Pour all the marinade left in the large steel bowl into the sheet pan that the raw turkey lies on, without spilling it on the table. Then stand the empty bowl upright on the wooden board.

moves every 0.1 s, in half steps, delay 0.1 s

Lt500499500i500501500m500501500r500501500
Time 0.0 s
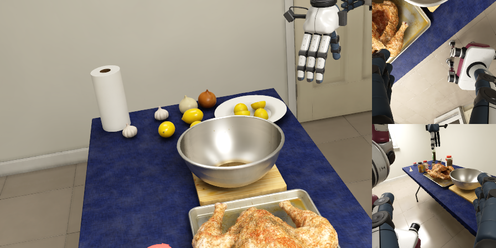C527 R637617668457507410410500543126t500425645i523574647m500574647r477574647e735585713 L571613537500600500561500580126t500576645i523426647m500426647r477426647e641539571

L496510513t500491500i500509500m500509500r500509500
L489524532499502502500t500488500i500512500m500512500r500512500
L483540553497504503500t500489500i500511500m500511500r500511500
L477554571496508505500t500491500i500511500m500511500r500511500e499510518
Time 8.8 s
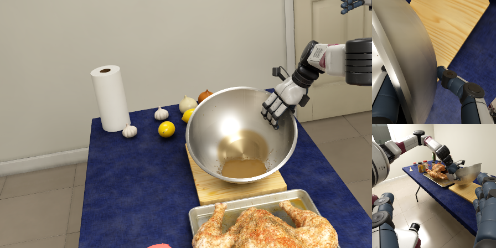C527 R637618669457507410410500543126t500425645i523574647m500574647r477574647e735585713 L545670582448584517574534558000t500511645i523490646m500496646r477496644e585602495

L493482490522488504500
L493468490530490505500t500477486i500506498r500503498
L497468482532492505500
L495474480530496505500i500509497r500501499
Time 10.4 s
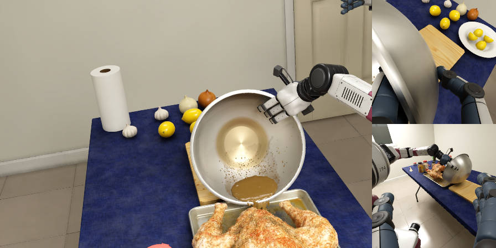C527 R636618669457507410410500543126t500425645i523574647m500574647r477574647e736585713 L541654565445557561568488572000t500510644i523485647m500495647r477498642e616629463

L501472469515502504500
L501472467518500503500i500515495
L502472463520500504500
L502472459522500504500
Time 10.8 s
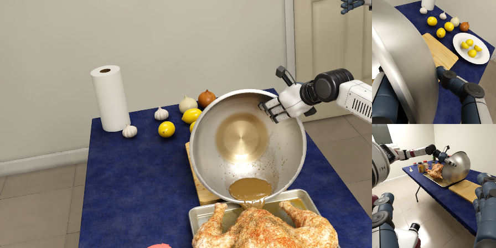C527 R636618669457507410410500543126t500425645i523574647m500574647r477574647e735585713 L541649559445547569569479569000t500510644i523485647m500494647r477498642e625634460

L501470452524500505500
L503470447526500503500
L503474440528500504500t500479488i500517494r500501500
L503476438530500505500
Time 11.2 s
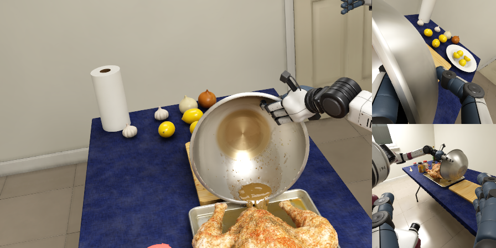C527 R636618669457507410410500543126t500425645i523574647m500574647r477574647e735585713 L541643548445532577569466564000t500509644i523484648m500494647r477498643e637642458

L504482445528500504500
L505486456522500504500
L504492472513502504500i500518492r500502499
L502494486
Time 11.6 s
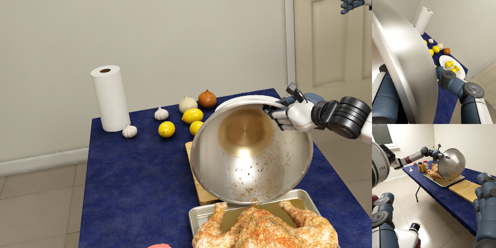C527 R636618668457507410410500543126t500425645i523574647m500574647r477574647e736585713 L542640538445519581570457557000t500509644i523484648m500493647r477497643e644653461

L501498498501500502500
hold
hold
hold
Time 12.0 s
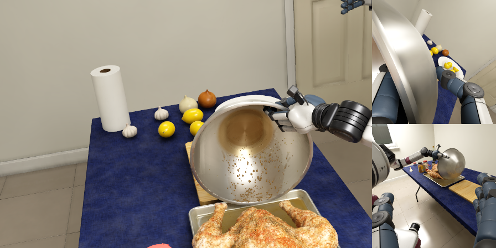C527 R636618668457507410410500543126t500425645i523574647m500574647r477574647e736585713 L542640538445518581570456557000t500509644i523484648m500493647r477497643e644653461

L500496500502500501500
hold
L502498501
hold
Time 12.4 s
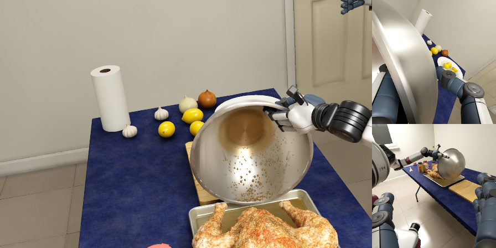C527 R636618668457507410410500543126t500425645i523574647m500574647r477574647e736585713 L542639538445518581569455557000t500509644i523484648m500493647r477497643e644653461

hold
L499502518491500504500
L497508541479500502500
L497514562468500501500t500481489i500519492
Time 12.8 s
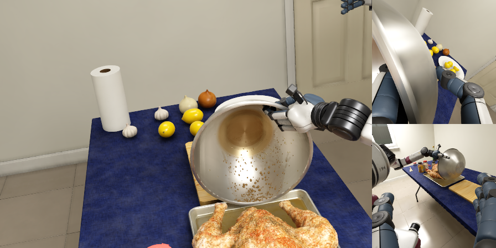C527 R636618668457507410410500543126t500425645i523574647m500574647r477574647e736585713 L542641542445524580569459560000t500509644i523484648m500493647r477497643e641649459

L498522572465500500500
L499528575462500502500
L498534570462500502500
L499538566462500502500
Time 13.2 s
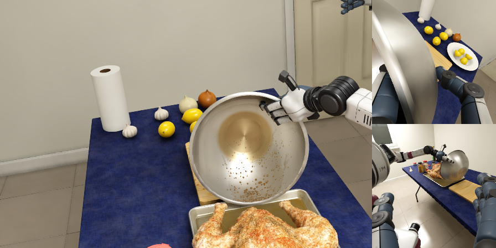C527 R636618668457507410410500543126t500425645i523574647m500574647r477574647e736585713 L541647557445544571569475568000t500509644i523484648m500493647r477497643e628634459

L501542563460500501500
L504542559460500503500
L503540555460498503500
L504536549460498503500
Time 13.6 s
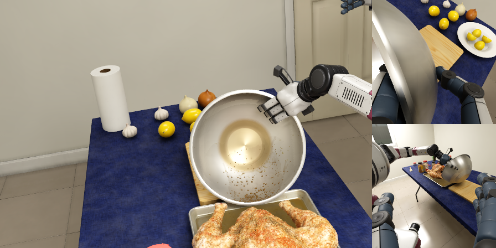C527 R636618668457507410410500543126t500425645i523574647m500574647r477574647e736585713 L541657569446562556569495573000t500509644i523485648m500494647r477497643e610623466

L506532545460500501500
L507526542460500501500
L508522538460500503500
L507522542460500503500
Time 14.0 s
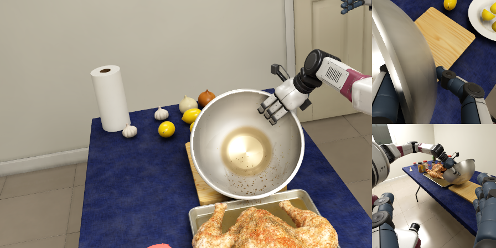C527 R636618668457507410410500543126t500425645i523574647m500574647r477574647e736585713 L542664578446576537569514571000t500509644i523486647m500494647r477497643e594613480

L505524547460498503500m500509496r500504498
L500524556460498503500
L494522563458498502500
L491522566458500502500
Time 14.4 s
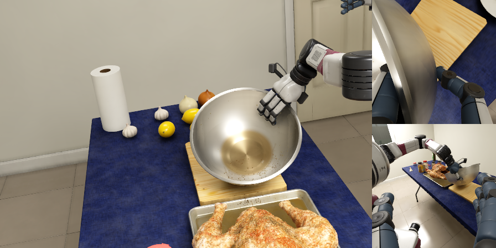C527 R636618668457507410410500543126t500425645i523574647m500574647r477574647e736585713 L542670589446583514568534565000t500509644i523487647m500494647r477496643e580603504

L489528568459500505500
L488532563461500505500
L490538555460500503500t500480490i500513494m500508497
L493544546460500503500
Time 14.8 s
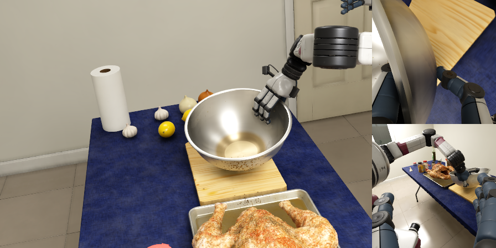C527 R636618669457507410410500543126t500425645i523574647m500574647r477574647e736585713 L539677601446583490568551553000t500510644i523489646m500494647r477496643e574600533

L493552540465500505500
L494556527478500504500t500480489r500506497
L498554514
L499540504497500503500
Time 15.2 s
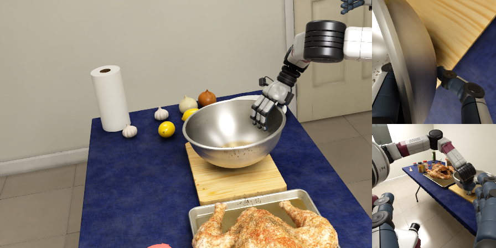C527 R636618669457507410410501543126t500425645i523574647m500574647r477574647e736585713 L538689607445580476567559545000t500510644i523490646m500495647r477495644e574605550

L502522501i500510496r500507496
L502508501
L501504498
hold
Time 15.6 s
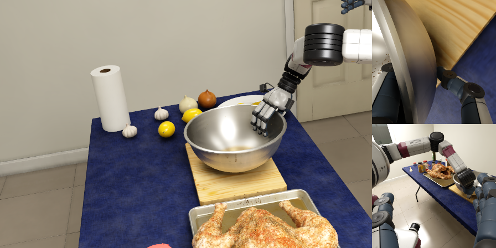C527 R636618669457507410410500543126t500425645i523574647m500574647r477574647e736585713 L538692607444580476567560544000t500510644i523489646m500494647r477495644e574607552

hold
hold
L500502500499500498500t500489495i500506498m500505498r500504498
Lt500499500i500501500m500501500r500501500
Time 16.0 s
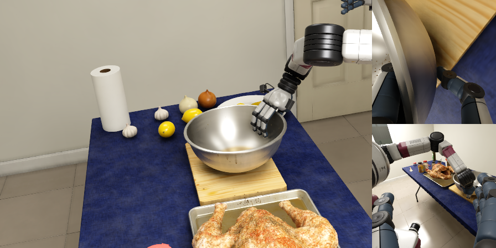C527 R637618668457507410410500543126t500425645i523574647m500574647r477574647e735585713 L538692607445580476567560544000t500510644i523489646m500494647r477495644e574607552

Lt500501500i500499500m500499500r500499500
Lt500503500i500498500m500497500r500498500
Lt500504500i500497500m500496500r500496500
Lt500508500i500493500m500491499r500492501
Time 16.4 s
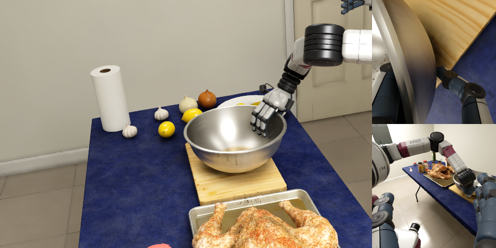C527 R636618668457507410410500543126t500425645i523574647m500574647r477574647e735585713 L538693607445580476567560544004t500512644i523486646m500491647r477492644e574607552

L500500500i500492500m500490499r500490502
Li500492500m500488499
Lt500504500i500496500m500492499r500495501
Li500501500m500498500r500497501
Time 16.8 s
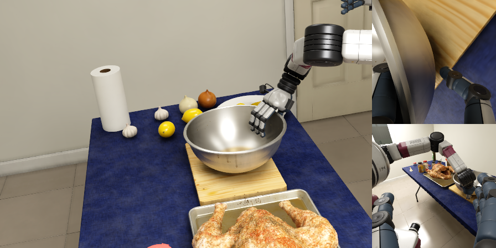C527 R636618669457507410410500543126t500425645i523574647m500574647r477574647e735585713 L538693607445580476567560544022t500519644i523478646m500480646r477483646e574607552

L503492503t500509500i500495500m500494500r500491500
L510478507t500516500i500486500m500486500r500483500
L518458511t500508500i500493500m500493500r500491500
L525436514t500512500i500489500m500489500r500488500e504470495
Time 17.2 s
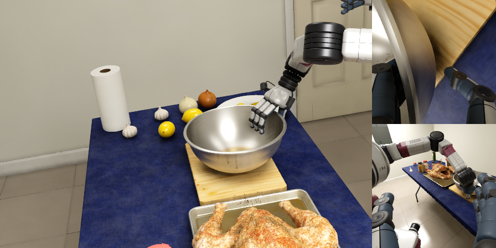C527 R636618669457507410410500543126t500425645i523574647m500574647r477574647e736585713 L540688608445580476567560544042t500530645i523469647m500470646r477471646e575604552

L527422516t500506500i500496500m500496500r500495500
L525416514t500513500i500488500m500488500r500488500
L523416513t500506500i500495500m500495500r500494500
L523416513t500513500i500488500m500488500r500488500
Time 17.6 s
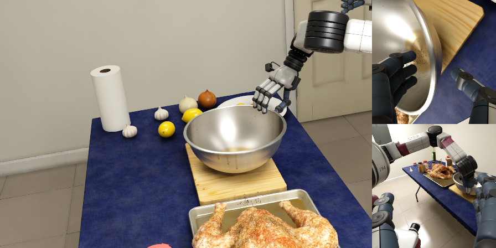C527 R637618669457507410410500543126t500425645i523574647m500574647r477574647e736585713 L546671611445580476567560544060t500539645i523461647m500462646r477462646e576596551

L525418515t500518500i500483500m500483500r500483500
L532420520t500525500i500480500m500477500r500477500
L536430521t500528500i500473500m500474500r500474500
L532444518t500521501i500483501m500479500r500479500
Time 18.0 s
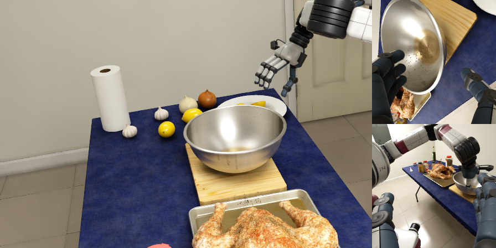C527 R637618669457507410410500543126t500425645i523574647m500574647r477574647e736585713 L552655615445580476567560544105t500562646i523439647m500439647r477438647e579587552

L523462513t500511500i500491500e506490508
L512482508t500505500i500495499e503496505
Lt500504499
Lt500503499i500497499
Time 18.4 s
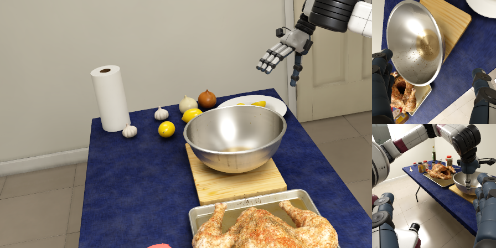C527 R637618668457507410410500543126t500425645i523574647m500574647r477574647e735585713 L555650617445580476567560544126t500574646i523427647m500426647r477426647e580585554

hold
hold
hold
hold
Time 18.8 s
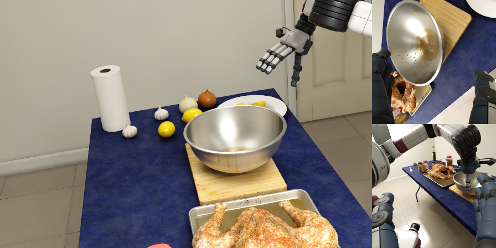C527 R637617668457507410410500543126t500425645i523574647m500574647r477574647e736585713 L555650617445580476567560544126t500575645i523426647m500426647r477426647e580585554

hold
hold
hold
hold
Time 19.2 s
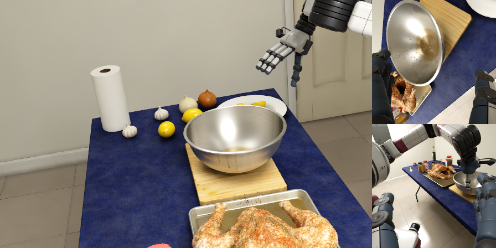C527 R637618668457507410410500543126t500425645i523574647m500574647r477574647e736585713 L555650617445580476567560544126t500575645i523426647m500426647r477426647e580585554

hold
hold
hold
hold
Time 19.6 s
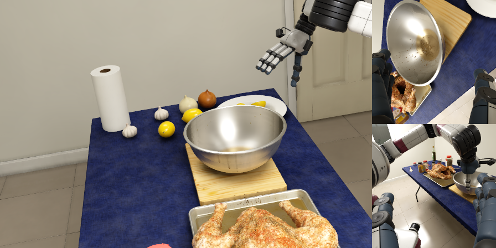C527 R637618669457507410410500543126t500425645i523574647m500574647r477574647e736585713 L555650617445580476567560544126t500575645i523426647m500426647r477426647e580585554

hold
hold
hold
hold
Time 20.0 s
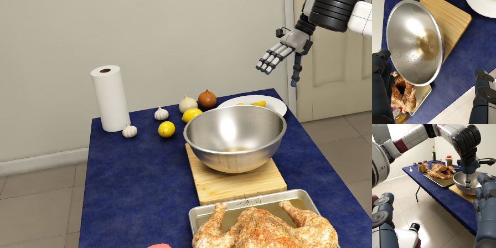C527 R637618669457507410410500543126t500425645i523574647m500574647r477574647e736585713 L555650617445580476567560544126t500575645i523426647m500426647r477426647e580585554

done
